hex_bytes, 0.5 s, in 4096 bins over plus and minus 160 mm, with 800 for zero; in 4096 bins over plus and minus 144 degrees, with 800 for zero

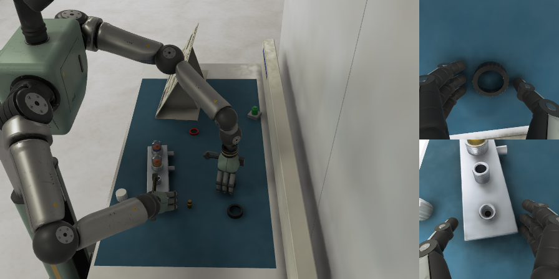R -199 1160 1003, 0 70 71, 100 0 0, 98, tips 0 -59 146, 23 57 146, 0 56 146, -23 57 147. L 56 1176 1107, -1 100 1, 29 -1 96, 74, tips 0 47 146, 23 -44 147, 0 -44 147, -23 -45 147. Base. Camera 2095, -1 66 75, 100 1 0

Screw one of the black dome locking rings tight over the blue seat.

7E980681380080080072C8009127FC80076A80C80078980D80076880C7FF7FA8008008008006B8800800800800800800800800800800800800800800800
